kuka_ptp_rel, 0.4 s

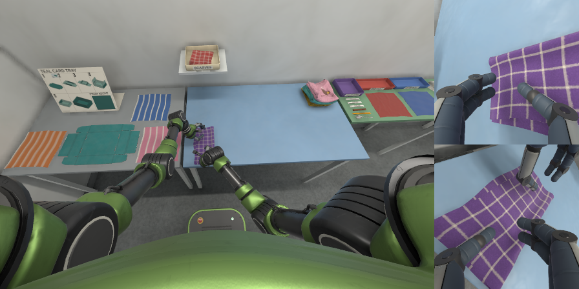R joints -34 1 87 17 -69 52, 513 54 807, 70 8 -71, 63 -54 56, 31, tips 0 -25 145, 12 23 147, -12 24 147. L joints -3 31 45 23 -88 -25, 668 71 808, 42 -56 -71, -83 8 -56, 31, tips 0 24 146, 12 -23 147, -12 -23 147. Torso joints 685. Base. Camera 99 -2 1673, 47 -2 -88, -4 -100 0

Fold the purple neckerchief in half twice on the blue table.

R: PTP_REL {A1 2.80, A2 -1.49, A3 2.80, A4 2.25, A5 -4.30, A6 -8.97}
R: GRIP(36.2)
R: SET_thumb({thumb_x 0.0, thumb_y -1.7, thumb_z 0.0})
R: SET_index({index_x 0.0, index_y 1.8, index_z 0.1})
R: SET_middle({middle_x 0.0, middle_y 1.8, middle_z 0.1})
L: PTP_REL {A1 0.93, A2 -7.73, A3 13.89, A4 0.08, A5 -5.14, A6 2.61}
L: GRIP(32.8)
L: SET_thumb({thumb_x 0.0, thumb_y 1.4, thumb_z 0.2})
L: SET_index({index_x 0.0, index_y -1.0, index_z 0.1})
L: SET_middle({middle_x 0.0, middle_y -1.0, middle_z 0.1})
